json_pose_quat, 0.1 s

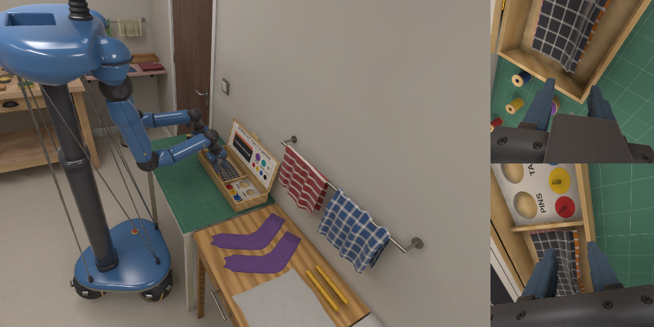R 533 -193 136, 27 1 -96, -96 1 -27, 40. L 548 45 130, 29 0 -96, -93 -25 -28, 46. Base. Camera -56 -1277 1108, 45 66 -60, 86 -50 10
{"right": {"position": [0.533, -0.193, 0.136], "rotation": [0.101, -0.697, 0.704, -0.095], "gripper": 0.040}, "left": {"position": [0.548, 0.045, 0.130], "rotation": [0.088, -0.783, 0.605, -0.115], "gripper": 0.046}, "base": [0.000, 0.000, 0.000]}

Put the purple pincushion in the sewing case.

{"right": {"position": [0.525, -0.214, 0.141], "rotation": [0.097, -0.697, 0.704, -0.097]}, "left": {"position": [0.546, 0.055, 0.131], "rotation": [0.083, -0.822, 0.550, -0.123], "gripper": 0.051}}
